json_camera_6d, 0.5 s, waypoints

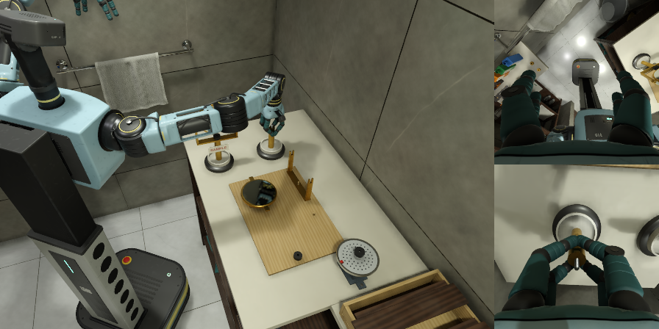R 99 -136 1387, 1 71 70, -92 28 -27, 0, tips 19 -4 130, 19 5 130, -19 5 131, -19 -4 130. L -537 -545 1236, 1 71 70, 94 22 -24, 112, tips 19 66 131, 19 -66 131, -19 -66 131, -19 66 131. Base. Camera 986, -1 -71 -70
{"right": {"position": [0.099, -0.136, 1.387], "rotation": [0.388, 0.642, -0.661, -0.921, 0.279, -0.270], "gripper": 0.000, "thumb": [0.019, -0.004, 0.130], "index": [0.019, 0.005, 0.130], "middle": [-0.019, 0.005, 0.131], "ring": [-0.019, -0.004, 0.130]}, "left": {"position": [-0.537, -0.545, 1.236], "rotation": [0.328, -0.664, 0.672, 0.945, 0.224, -0.240], "gripper": 0.112, "thumb": [0.019, 0.066, 0.131], "index": [0.019, -0.066, 0.131], "middle": [-0.019, -0.066, 0.131], "ring": [-0.019, 0.066, 0.131]}, "base": [0.000, 0.000, 0.000]}

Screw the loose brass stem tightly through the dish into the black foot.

{"right": {"position": [0.099, -0.137, 1.387], "rotation": [-0.830, 0.394, -0.394, -0.557, -0.577, 0.597], "gripper": 0.000, "thumb": [0.018, 0.021, 0.114], "index": [0.019, -0.031, 0.101], "middle": [-0.019, -0.032, 0.101], "ring": [-0.019, 0.032, 0.101]}, "left": {"position": [-0.538, -0.545, 1.236], "rotation": [0.328, -0.665, 0.671, 0.945, 0.222, -0.241], "gripper": 0.112, "thumb": [0.019, 0.066, 0.131], "index": [0.019, -0.066, 0.131], "middle": [-0.019, -0.066, 0.131], "ring": [-0.019, 0.066, 0.131]}, "base": [0.000, 0.000, 0.000]}
